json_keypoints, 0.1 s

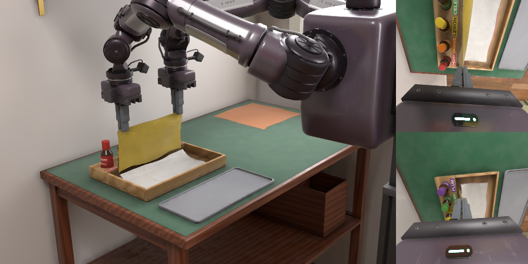R 592 28 158, 0 -1 -100, -100 2 0, 2. L 597 231 159, 0 0 -100, -100 3 0, 2. Base. Camera -445 1079 598, 64 -70 -33, -74 -67 -3
{"right": {"points": [592.1, 28.6, 278.1, 603.1, 27.7, 158.1, 581.2, 28.1, 158.1]}, "left": {"points": [597.3, 231.3, 279.1, 586.3, 231.6, 159.1, 608.2, 231.0, 159.1]}, "base": [0.0, 0.0, 0.000]}

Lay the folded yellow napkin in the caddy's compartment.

{"right": {"points": [587.8, 28.6, 274.9, 597.8, 27.7, 154.9, 577.8, 28.1, 154.9]}, "left": {"points": [592.5, 231.8, 276.1, 582.3, 231.8, 156.1, 602.3, 231.5, 156.1]}, "base": [0.0, -0.1, 0.001]}
